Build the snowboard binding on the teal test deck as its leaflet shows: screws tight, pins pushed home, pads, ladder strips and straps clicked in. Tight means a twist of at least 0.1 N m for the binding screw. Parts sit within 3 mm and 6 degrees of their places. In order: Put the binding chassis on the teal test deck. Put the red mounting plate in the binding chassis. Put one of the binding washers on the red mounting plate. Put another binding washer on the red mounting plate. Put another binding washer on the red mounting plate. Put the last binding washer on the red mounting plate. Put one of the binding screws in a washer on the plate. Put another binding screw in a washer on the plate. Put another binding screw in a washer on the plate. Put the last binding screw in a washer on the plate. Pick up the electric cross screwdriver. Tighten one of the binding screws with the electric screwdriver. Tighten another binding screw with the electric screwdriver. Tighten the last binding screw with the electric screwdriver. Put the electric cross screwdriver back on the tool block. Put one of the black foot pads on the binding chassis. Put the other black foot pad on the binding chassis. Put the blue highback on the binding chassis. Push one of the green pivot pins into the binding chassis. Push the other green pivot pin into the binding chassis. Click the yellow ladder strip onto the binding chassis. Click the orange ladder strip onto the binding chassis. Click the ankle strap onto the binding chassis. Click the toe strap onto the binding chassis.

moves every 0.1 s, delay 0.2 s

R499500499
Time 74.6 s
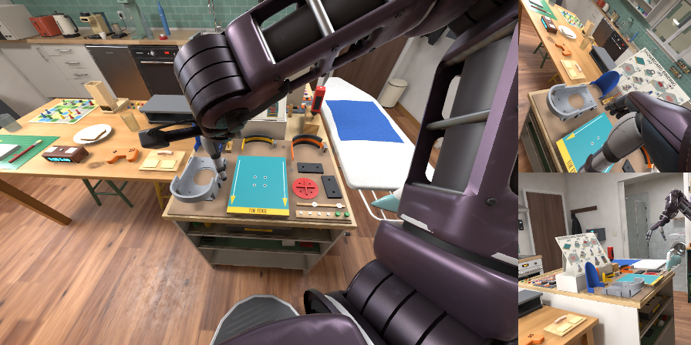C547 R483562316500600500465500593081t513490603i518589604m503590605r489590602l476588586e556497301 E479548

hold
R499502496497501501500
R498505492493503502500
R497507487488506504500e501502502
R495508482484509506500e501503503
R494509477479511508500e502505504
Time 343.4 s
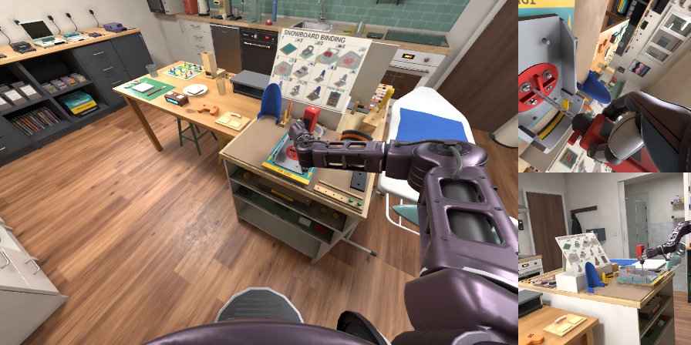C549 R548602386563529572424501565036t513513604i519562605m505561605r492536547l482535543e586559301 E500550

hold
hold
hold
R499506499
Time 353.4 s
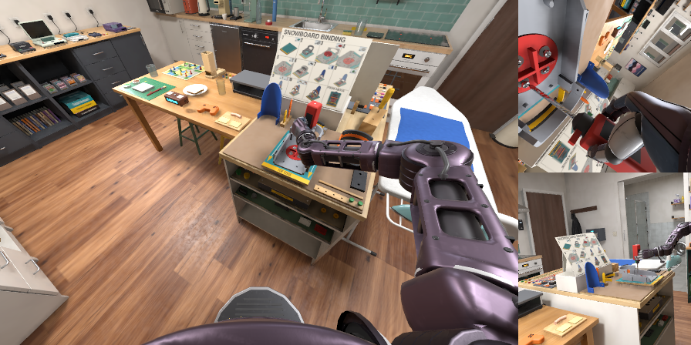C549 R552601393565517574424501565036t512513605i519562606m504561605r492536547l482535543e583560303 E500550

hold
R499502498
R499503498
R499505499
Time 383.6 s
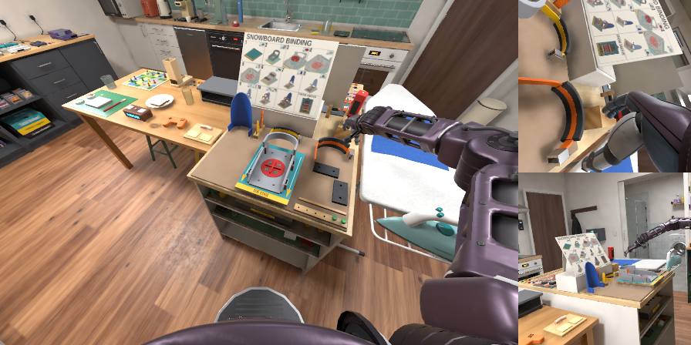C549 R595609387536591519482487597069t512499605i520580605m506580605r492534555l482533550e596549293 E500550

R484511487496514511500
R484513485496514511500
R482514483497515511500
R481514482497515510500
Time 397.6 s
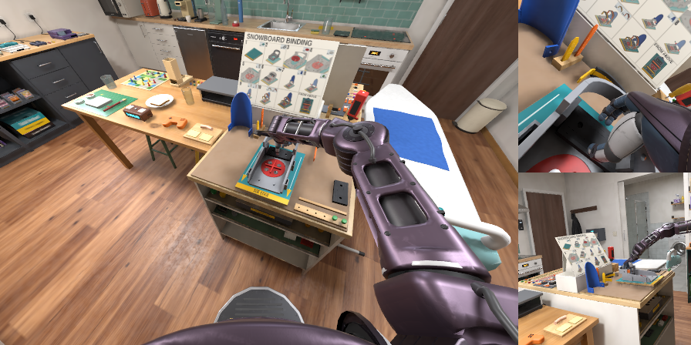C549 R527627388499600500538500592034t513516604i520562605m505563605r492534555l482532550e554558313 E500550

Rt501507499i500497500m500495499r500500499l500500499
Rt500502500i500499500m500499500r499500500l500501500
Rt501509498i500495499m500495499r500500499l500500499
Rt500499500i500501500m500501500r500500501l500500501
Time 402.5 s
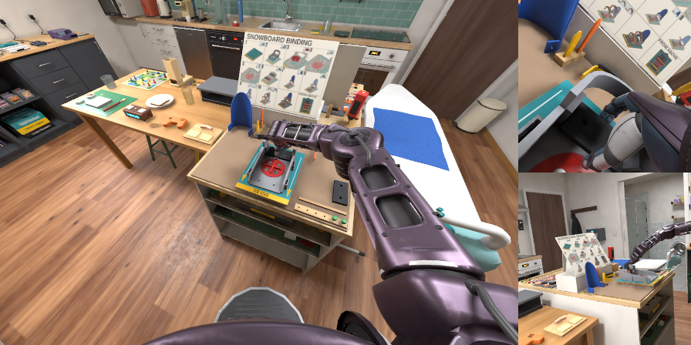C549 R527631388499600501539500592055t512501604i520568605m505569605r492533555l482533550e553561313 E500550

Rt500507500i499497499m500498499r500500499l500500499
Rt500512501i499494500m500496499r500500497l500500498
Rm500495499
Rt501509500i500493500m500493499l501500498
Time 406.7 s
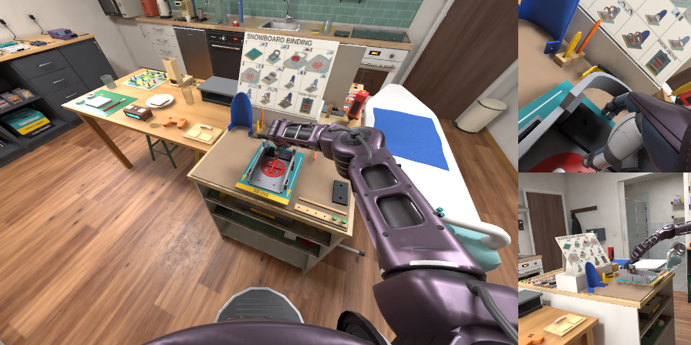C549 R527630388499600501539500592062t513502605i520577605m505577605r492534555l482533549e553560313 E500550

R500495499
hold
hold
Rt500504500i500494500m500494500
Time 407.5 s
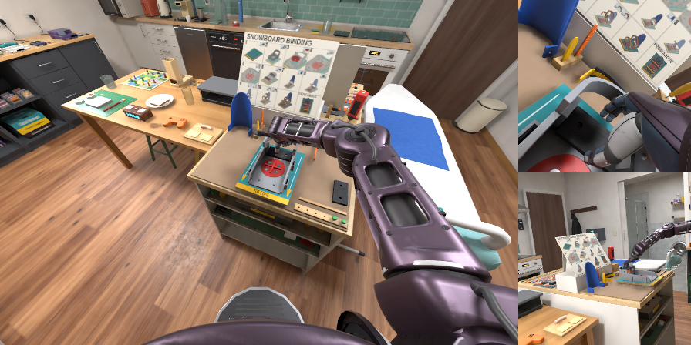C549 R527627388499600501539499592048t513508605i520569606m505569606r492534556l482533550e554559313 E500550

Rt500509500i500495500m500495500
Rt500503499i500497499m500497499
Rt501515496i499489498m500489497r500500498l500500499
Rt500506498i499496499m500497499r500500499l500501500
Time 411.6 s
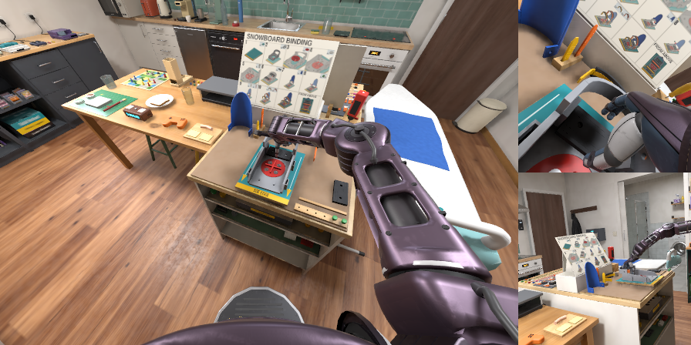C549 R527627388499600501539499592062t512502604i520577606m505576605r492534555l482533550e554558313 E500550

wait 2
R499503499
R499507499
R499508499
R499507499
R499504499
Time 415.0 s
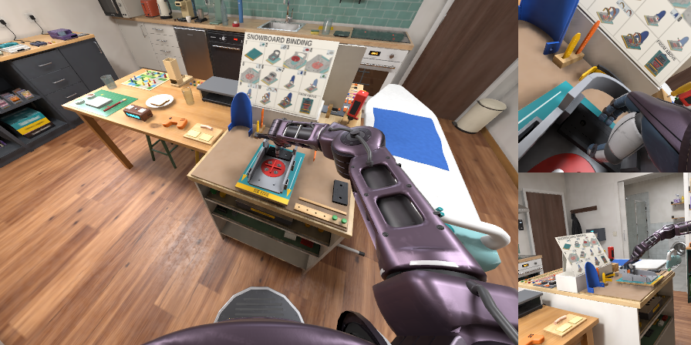C549 R527630388499600501539499592037t513514604i519562605m505564605r492535548l482534544e553561313 E500550

R499498499t502523495l500501500
Rt502524494i499489498m500486496
Rt502526493i499489497r499501499
hold
hold
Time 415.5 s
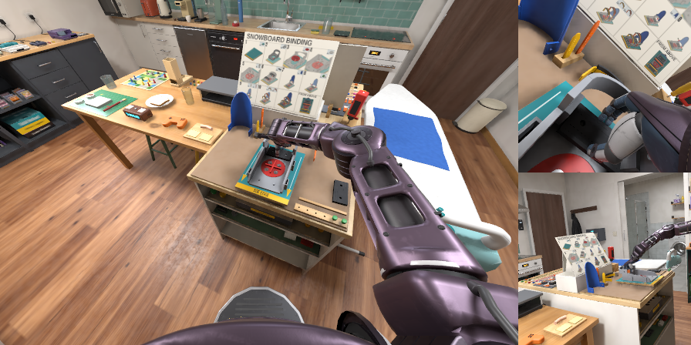C549 R527629388499600501539499592037t513513605i519562605m505564605r492535548l482535544e553560313 E500550

hold
R499499499
R499501499
R499502498
R499503499i499488497m500486495l500500499
R499504499t501518496i499494499m500492497r500500501l500499501
Rt500502500i500506501m500504500r501498503l501499503
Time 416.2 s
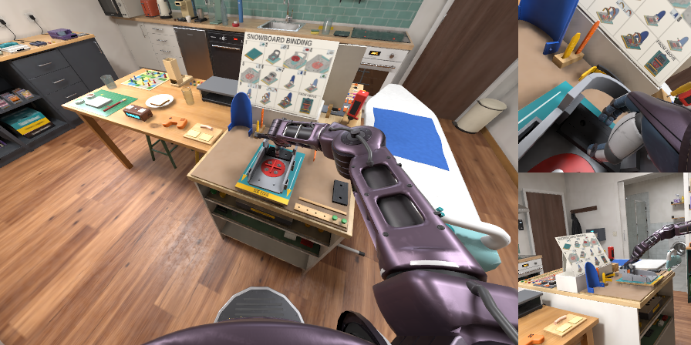C549 R527629388499600501539499592037t513514605i519562605m505564605r491536547l482535544e553560313 E500550

Rt500490500i500514500m500512500r500499504l500499504
Rt500487500i501516500m500514500r500498506l500499503
Rt500484500i501517500r500499505
Rt500484499i500506500m500504500l500500501
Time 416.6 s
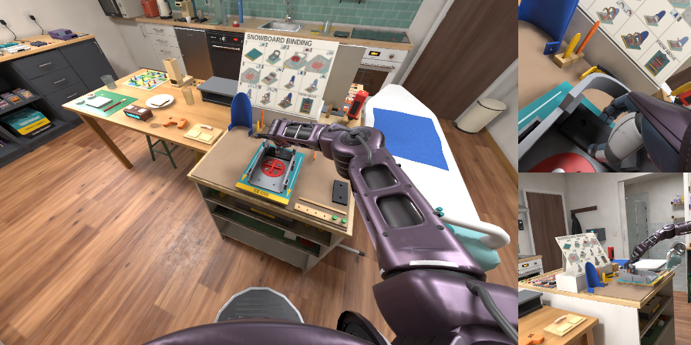C549 R527630388499600501539499592039t512514604i519564605m505568605r492534550l482534546e553561313 E500550

Rt500484499i499500500l501500501
Ri500498500
Rt500501500i500498500r500500501l500500501
Rt500505501l500500501
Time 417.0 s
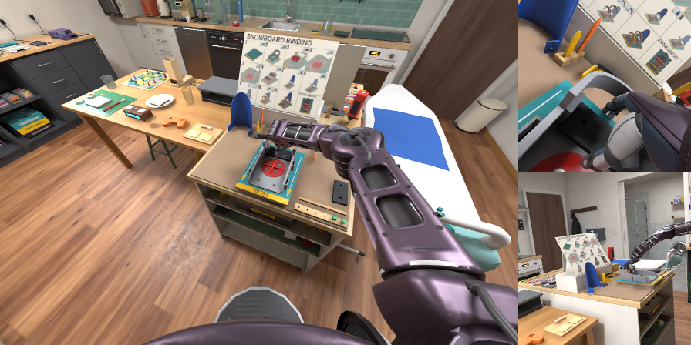C549 R527631388499600501539500592067t513498604i520579605m505577605r492533555l482534548e553561313 E500550

Rt500505501l500500501
Rt500503500
R499499499l500500501
hold
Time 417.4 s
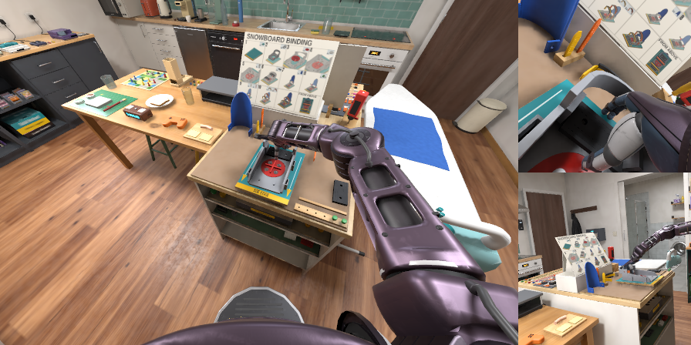C549 R527631388499600501539500592065t513500605i520577605m505577605r492533556l482533549e553561313 E500550

R499497499
R499490499
R499481499l501499500
R499470499
R500462498
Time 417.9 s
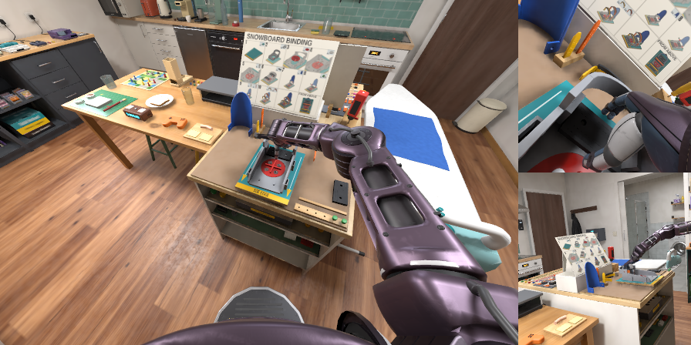C549 R527629388499600501539499592063t513501604i520577605m505577605r492533556l482533550e554560313 E500550

R500461498
R501463497499498500500t500498500i500502500m500502500e508475498
R506474494499492500500
R513485490498486500500i500502500
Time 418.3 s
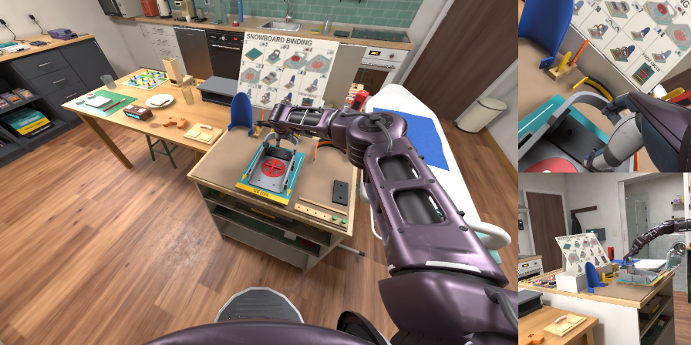C549 R527615388499600501539499592063t513501604i520577605m505577605r492533556l482533550e558552312 E500550

R517493487498483500500
R518497486498482501500
R518499486498481501500
R519499485499481501500
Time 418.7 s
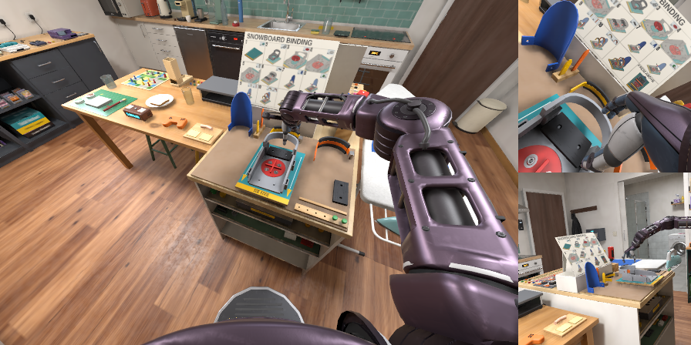C549 R532607384499600499522501598067t512500604i520579605m505579605r492533556l482532550e568545309 E500550

R519500484499481501500
R519501483499481501500
R520503483499481501500e526501484
R520504483499481501500
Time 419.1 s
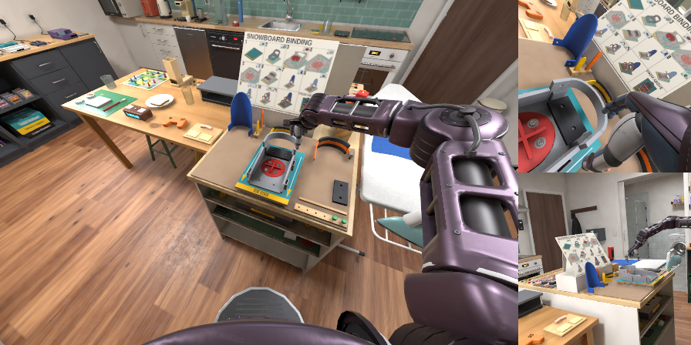C549 R540607378498600497494503600067t512499604i520579605m505579605r492533556l482532550e582545303 E500550

R521504482499481501500
R521505481499481501500
R521506480500481501500
R522507479500480501500
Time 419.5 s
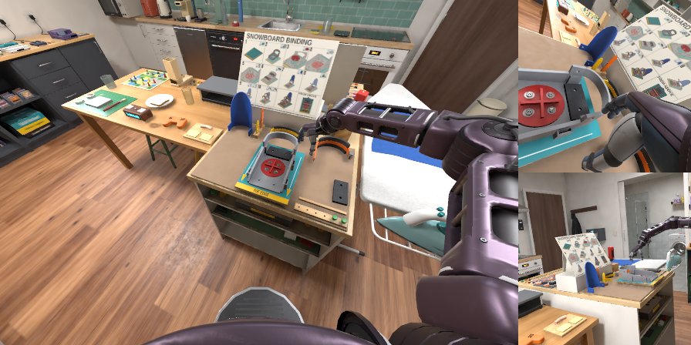C549 R549608371498600496466503594067t512499604i520579605m505579605r492533556l482532550e593547296 E500550

R523508479500480500500
R523510479501481500500
R523511478501481501500
R524512477501481501500
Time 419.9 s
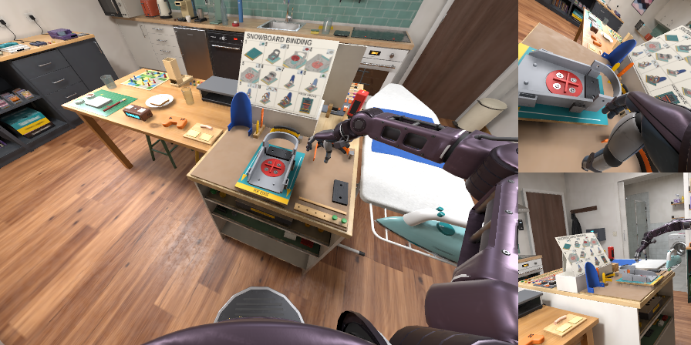C549 R559611363498600495441503581067t512499604i520579605m505579605r492533556l482532550e601552288 E500550

R524512476501481500500
R524514476502481500500
R525515475502481500500
R525516475502481499500
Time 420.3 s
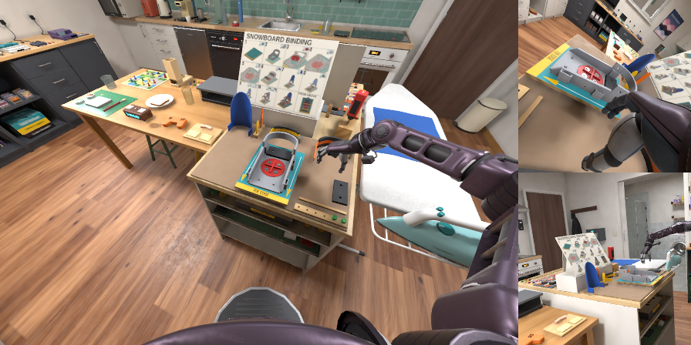C549 R569616353498600497421501562067t512499604i520579605m505579605r492533556l482532550e607557280 E500550

R521514479502484499500e505504491
R515511484501489500500
R507505492500495500500
R501502497500498499500
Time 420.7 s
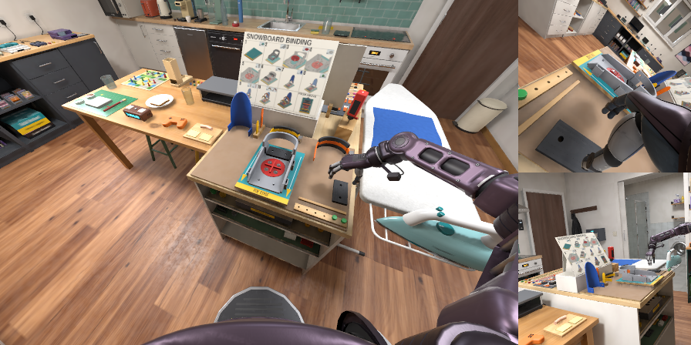C549 R580623344499600500408499539067t512499604i520579605m505579605r492533556l482532550e610561274 E500550

hold
hold
hold
hold
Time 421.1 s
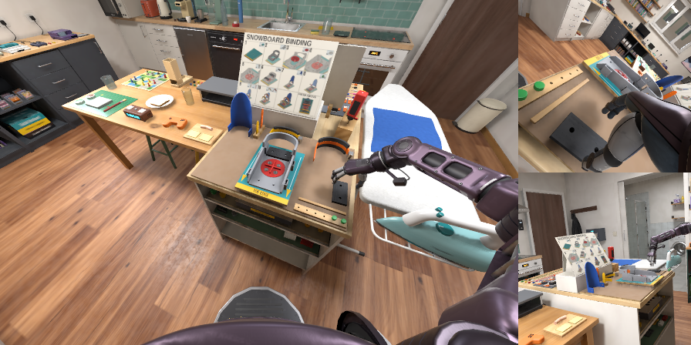C549 R582625341500600500406499534067t512499604i520579605m505579605r492533556l482532550e611562273 E500550

hold
R499499500
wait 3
R499508499t500505501i500499500m500498500
R499517499t500510501i500496501m500496500r500500498l500501499
R499522500t500503500i500499500m500499500r500500499l500501500
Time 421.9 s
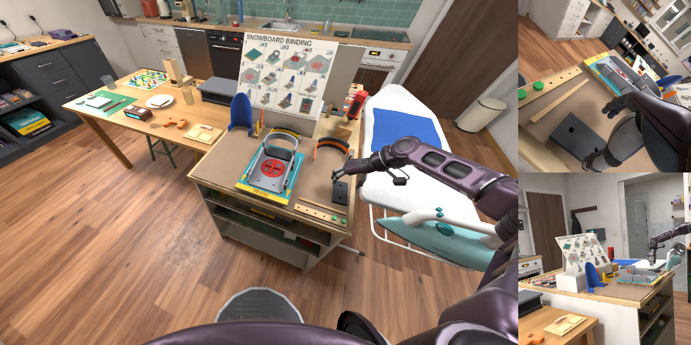C549 R582626342500600500406500534067t512500604i520579605m505579605r492533556l482532550e611562274 E500550

R500522500t500498500
R499519499m500501500r500500501l500500501
R499514499
R499507499
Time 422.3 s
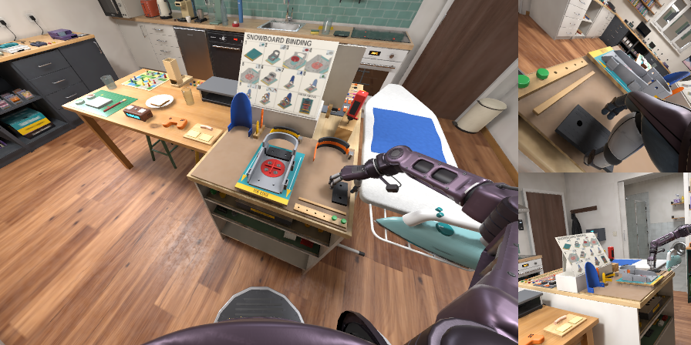C549 R582635342500600500406500534062t512503605i520578606m505578605r492533555l482533550e609566275 E500550

hold
hold
Rt500503500i500495500m500495500
hold
Rm500495500
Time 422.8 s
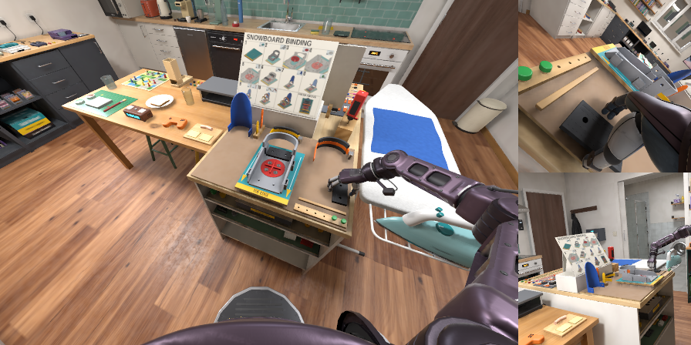C549 R582638342500600500406500534064t512501605i520578605m505578605r492533556l482533550e608568276 E500550

Rt500503500i500495500m500495500
Ri500495500m500495500
Rt500503500i500495500m500495500
Ri500495500m500495500
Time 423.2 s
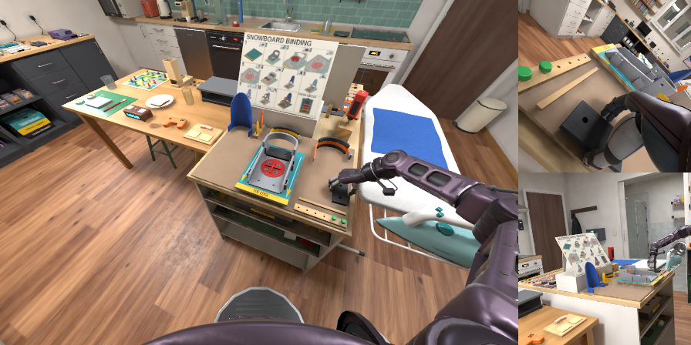C549 R582638342500600500406500534055t513504605i520573605m505572605r492533556l482533550e608568276 E500550

Rt500499500i500495500m500495500
Ri500499500m500499500
Rt500506500i500499500m500499499r500501499l500500499
Rt501512500i500498500m500498499r500500497l500500498
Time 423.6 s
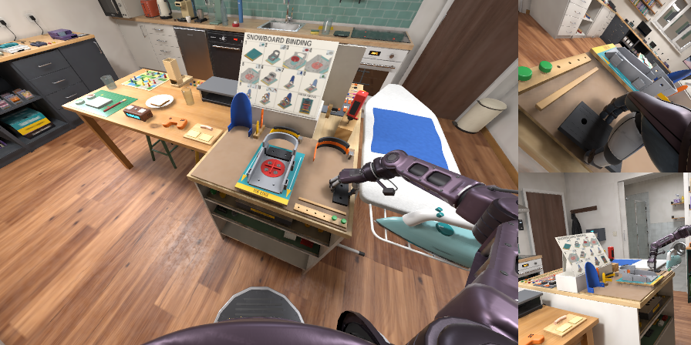C549 R582638342500600500406500534050t513505605i520567605m505567606r492533556l482533550e608568276 E500550

Ri500496499m500497499
Rt501511499i500494499m500495499l501500498
Rm500494499r500500498l501500498
Rt500510499r500500498
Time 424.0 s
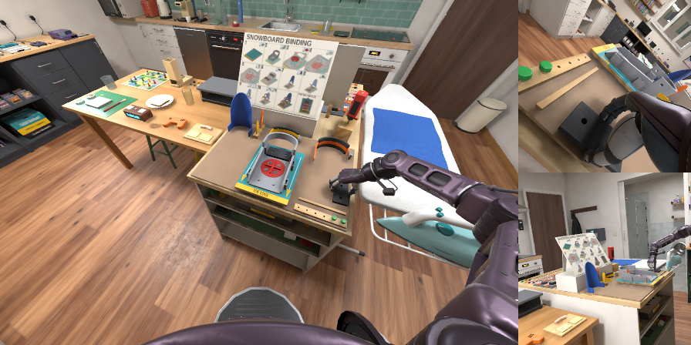C549 R582638342500600500406500534048t513507605i520567605m505567605r492533553l482533548e608568276 E500550

Rr500500498l500500498
Rr500500498l500500498
R499498499
R499491499r500500498l500500498
R499482500499500500500
R495475502498502499500
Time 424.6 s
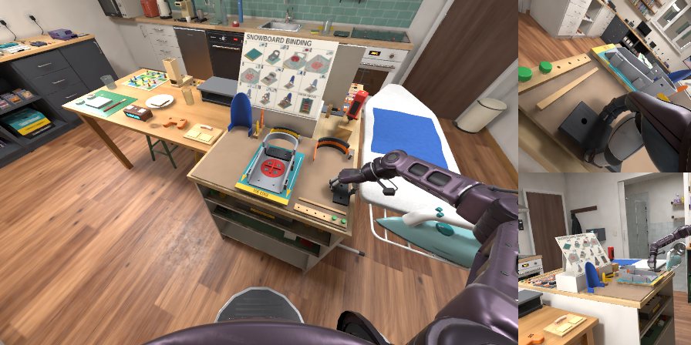C549 R582637341500600500406500534047t513507605i520567605m505567605r492533550l482533545e608568276 E500550

R489471505497505499500i499495500r500501499l500501499e502485502
R480469511494510499500e497482510
R473469516492515499500
R470472519493518499500
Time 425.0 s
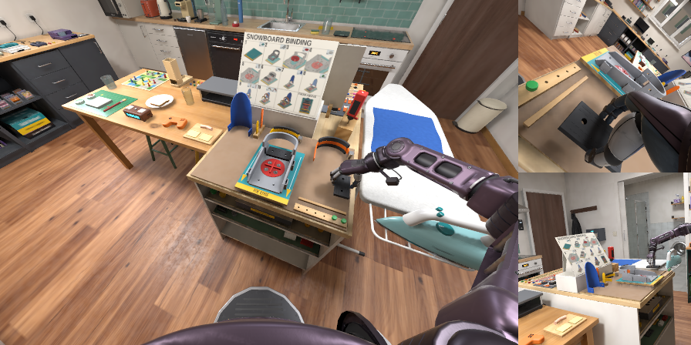C549 R579626343500600497408502539047t512507605i520567605m505567605r492534548l482534544e609562276 E500550

R471477519496517500500r499501499l500501499
R476483516498515500500
R483488511500511501500
R491493505500506501500
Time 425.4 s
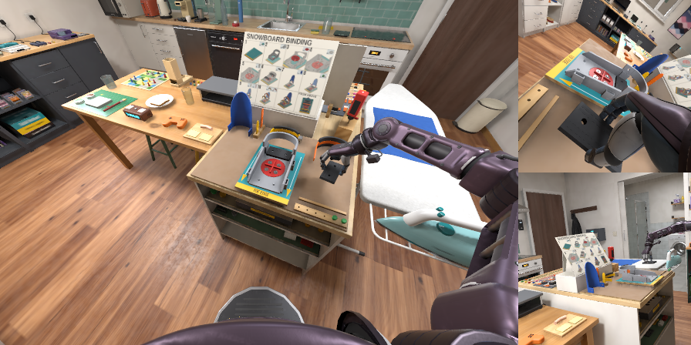C549 R567615351499599488420506560047t512507605i520567605m505567605r492535548l482535543e606556282 E500550

R497497501500502500500t501510499r500501500
hold
hold
hold
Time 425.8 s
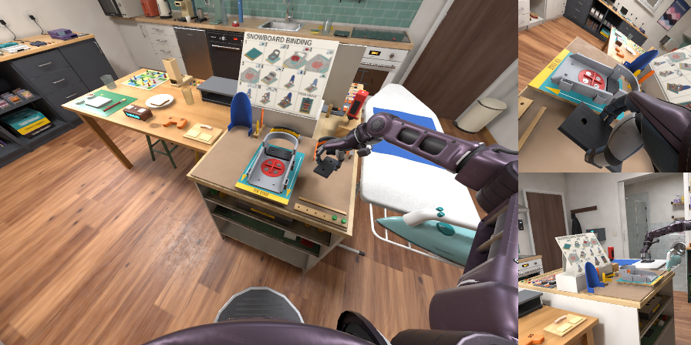C549 R564613354498599488425506566047t513507604i520567605m505567605r491535547l482535542e604554284 E500550

B499506497
B497516490
B496527483
B495537477
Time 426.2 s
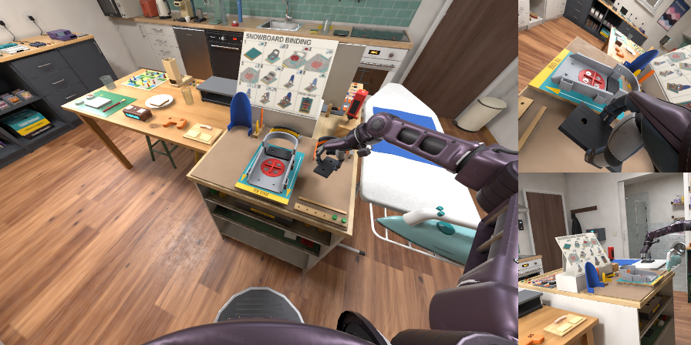C549 R564614354497599488425506566047t513507604i520567605m505567605r491536547l482535542e604554284 E500550

B493546472
B492553467
B492560463
B492563461
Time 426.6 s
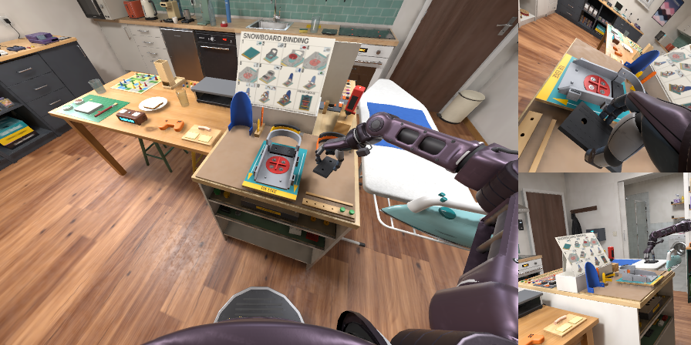C549 R564613354498599488425506566047t513507604i520567605m505567605r491536547l482535542e606554286 E500550

B492565460
B492564460
B492563460
B492557464
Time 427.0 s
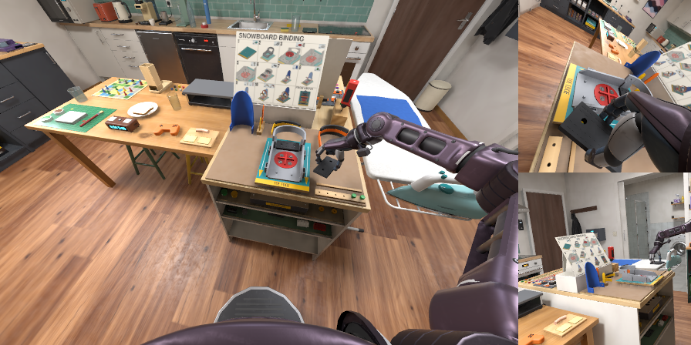C549 R564613354498599488425506566047t513507604i520567605m505567605r491536547l482535542e607555286 E500550

B493552468
B494544473
B495535478
B496524485
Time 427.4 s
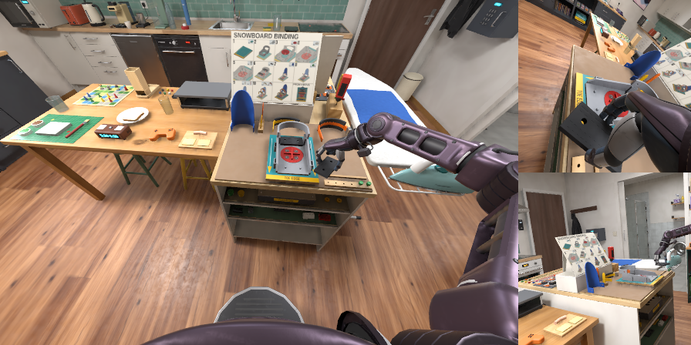C549 R565613354498599488425506566047t513507604i520567605m505567605r491536547l482535542e607555286 E500550

B498513492
hold
hold
hold
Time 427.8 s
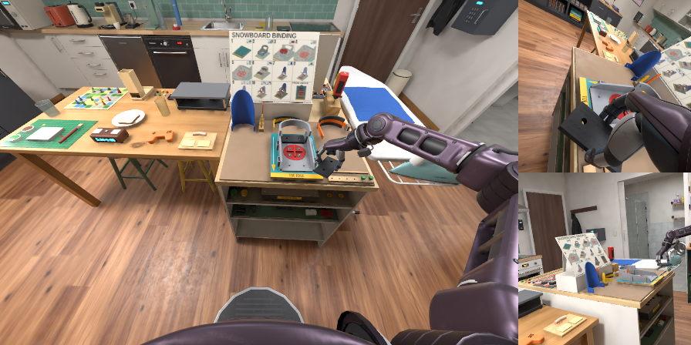C549 R565613354498599488425506566047t513507604i520567605m505567605r491536547l482535542e606555284 E500550

hold
hold
hold
hold
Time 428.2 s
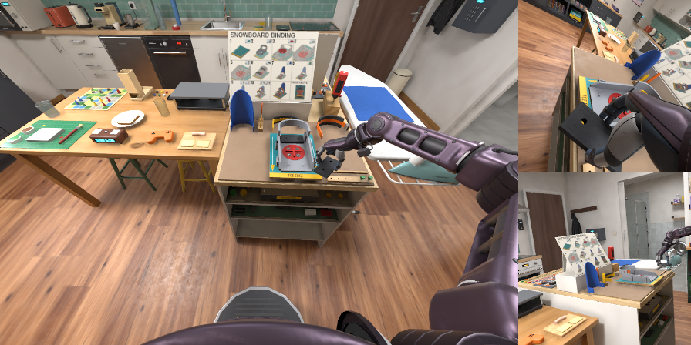C549 R564613354498599488425506566047t513507604i520567605m505567605r491536547l482535542e604555284 E500550

hold
R494498502500505499500
R488496505500511498500
R483495508500516497500
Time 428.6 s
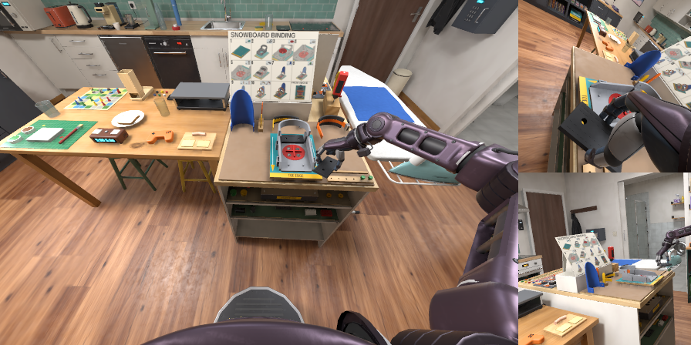C549 R564613354498599488426506566047t513507604i520567605m505567605r491536547l482535542e604555284 E500550

R482496509501518497500
R482497510502519497500
R482499511502519497500
R483501511502519498500
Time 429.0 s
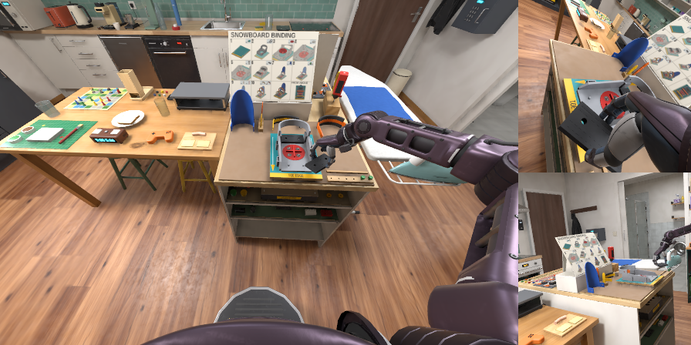C549 R558612358499599489443509582047t513507604i520567605m505567605r491536547l482535542e603551286 E500550

R483503511503519498500
R483505512504519498500e485496514
R483505513504519498500e483498515
R484507513504519499500e482501515
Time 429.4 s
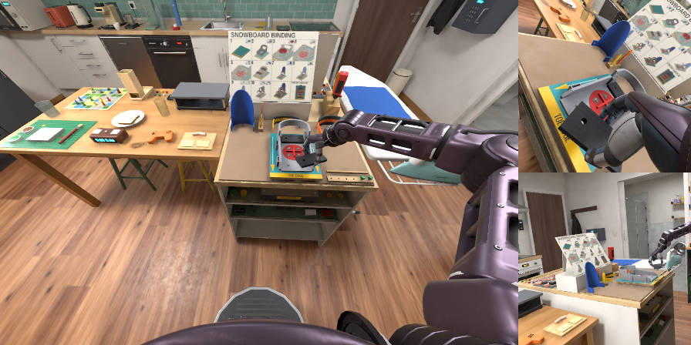C549 R551613363500600492468507595047t513507604i520567605m505567605r491536547l482535542e598549292 E500550

R485510513505519499500
R487514511505515499500t499510500
R490519508504512500500
R494521503502507500500
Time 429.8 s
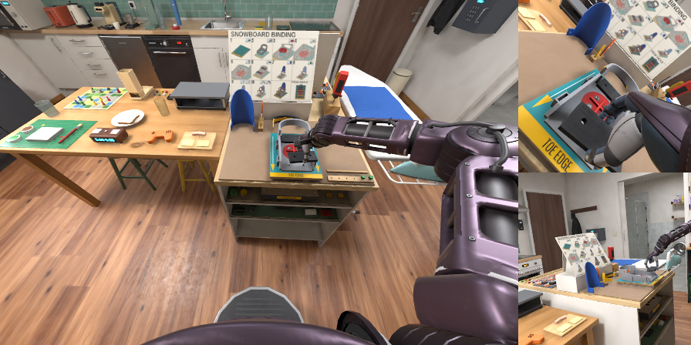C549 R545616369500600498495502600047t513507604i520567605m505567605r491536547l482535542e590549298 E500550

R498519500
R499510499
hold
R499500498t502511499i500495499
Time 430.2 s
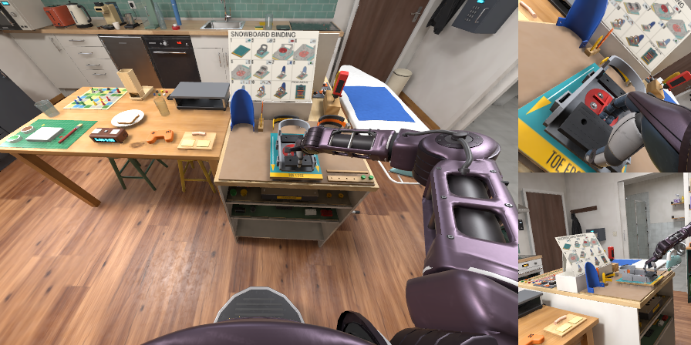C549 R543625371500600500503500600047t512507604i520566605m505566605r491536547l482535542e586554301 E500550

hold
hold
R499499500500499503500
R499500500499499506500
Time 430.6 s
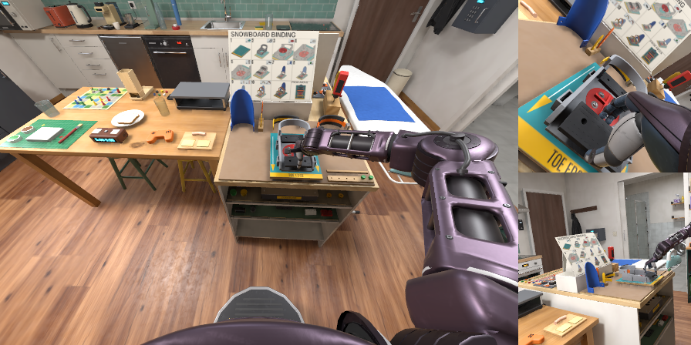C549 R543625371500600500503500600048t513506604i520567605m505567605r491536547l482535542e586555301 E500550

R499501500
R499502500500500502500
R499503499
R499505499
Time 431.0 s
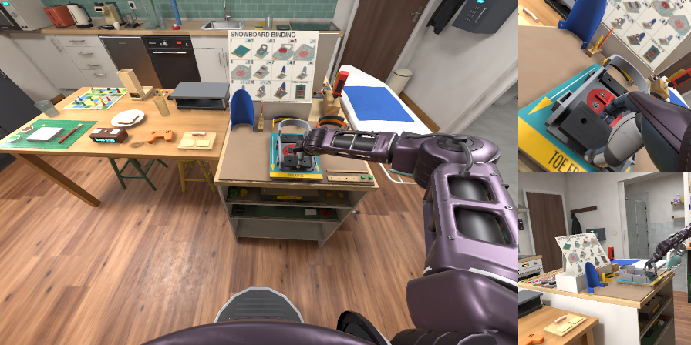C549 R543626371494600499502501600048t513506604i520567605m505567605r491536547l482535542e586556301 E500550

R499505499
R499505499
R499505499
R499505499
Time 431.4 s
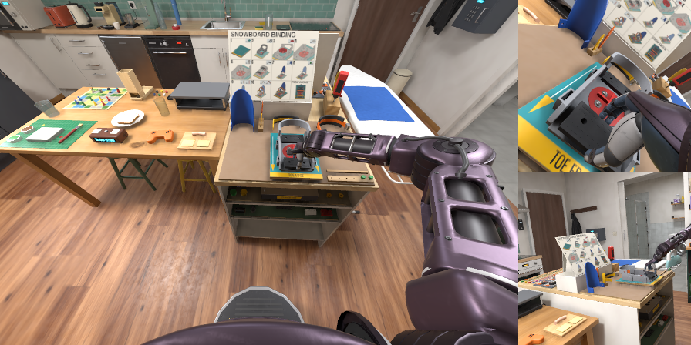C549 R543628371494600500502500600048t513506604i520567605m505567605r491536547l482535542e586558301 E500550

R499503499
hold
hold
Rt500521498i499490499m500491498l500499501
Rt502535493i498483497m499484496r500500501
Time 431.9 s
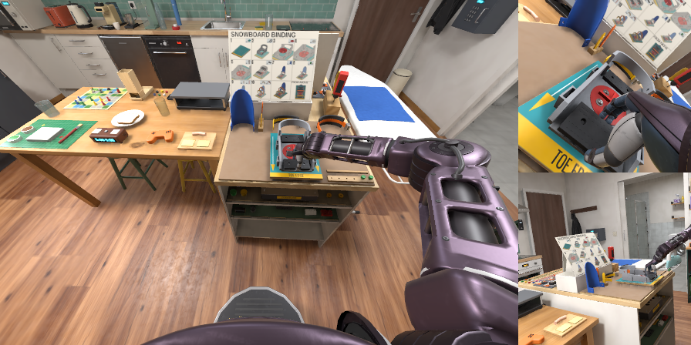C549 R543630371494600500502500600047t513507604i520566605m505566605r491536547l482535543e586558301 E500550

Rt503541489i498480495m499481494
Rt503542488i498478495m499479494r500501500
Rl500501500
hold
R499502499t503542487r500500499
R499503499
R500504499
R500506499
R500508499
R500510499
